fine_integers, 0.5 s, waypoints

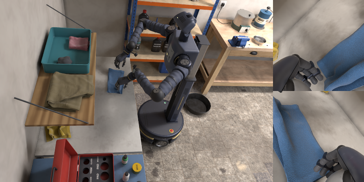R 497 -132 865, 0 0 -100, 86 51 0, 29, tips 15 25 124, 21 69 126, 4 69 125, -13 70 121, -27 72 109. L 504 142 880, 0 0 -100, -99 13 0, 32, tips 15 -23 125, 21 -70 126, 4 -71 126, -13 -71 122, -28 -73 109. Base. Camera 673 1385 2204, -16 -66 -73, -99 9 13
49703,-13220,86548,-15488,-27332,9,2948,1529,2476,12402,2104,6900,12555,351,6947,12502,-1270,6991,12135,-2745,7186,10894,50351,14171,88049,20722,-23567,10,3199,1486,-2329,12462,2109,-6980,12562,419,-7075,12581,-1288,-7059,12205,-2753,-7297,10950,0,0,0

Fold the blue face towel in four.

49733,-13210,86545,-15487,-27333,8,2965,1489,2543,12463,2052,6931,12489,354,6955,12499,-1267,6997,12132,-2737,7193,10891,50959,13254,87507,20714,-23569,-6,4632,1486,-1633,12462,2109,-7771,12562,420,-7767,12581,-1288,-7752,12205,-2753,-7989,10949,7,0,-2
